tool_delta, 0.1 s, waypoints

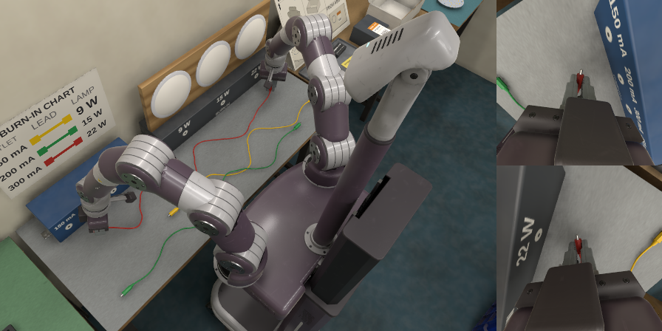R 152 1081 1068, 1 99 17, 100 0 -8, 12. L -359 1063 463, -17 98 -5, -25 0 97, 12. Base. Camera 1118, 5 84 55, 100 -6 0

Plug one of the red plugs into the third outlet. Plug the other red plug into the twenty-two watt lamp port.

R506493495507500460488 L471524500492500543488 B501500500
